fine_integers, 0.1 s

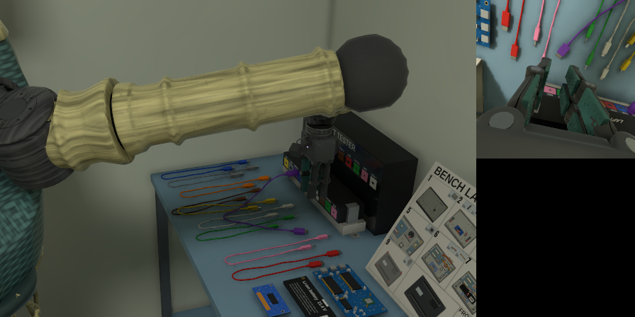R 720 -419 140, 0 1 -100, 61 79 1, 25. Base. Camera -471 -927 862, 76 47 -45, 53 -85 2
71974,-41889,13983,10082,29752,108,2497,0,0,0

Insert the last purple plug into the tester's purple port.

71980,-41799,13887,10151,29744,30,2498,-3,0,0
